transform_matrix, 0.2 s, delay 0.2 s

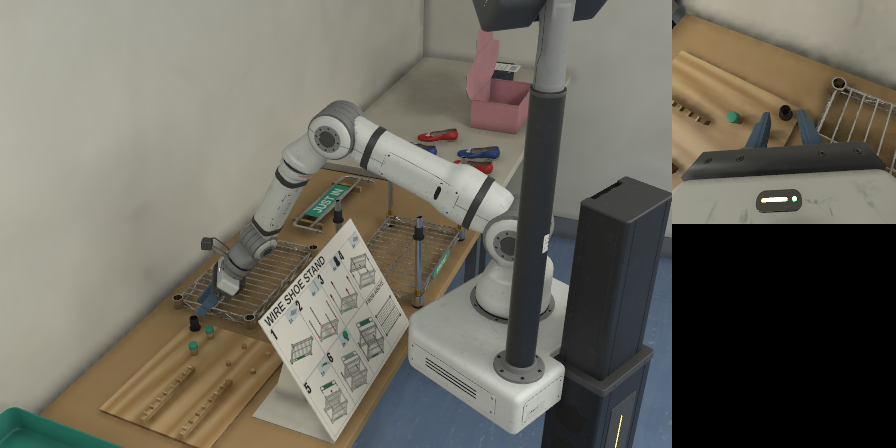R 678 360 76, 38 53 -76, 82 -58 0, 38. Base. Camera -720 1080 1196, 67 -54 -51, -65 -76 -3
matrix: 0.435 0.818 0.376 0.678 0.619 -0.575 0.535 0.360 0.654 0.000 -0.757 0.076; gripper: 0.038
base: 0.000 0.000 0.000

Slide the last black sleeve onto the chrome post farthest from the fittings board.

matrix: 0.434 0.818 0.378 0.680 0.618 -0.576 0.535 0.362 0.655 0.001 -0.756 0.072
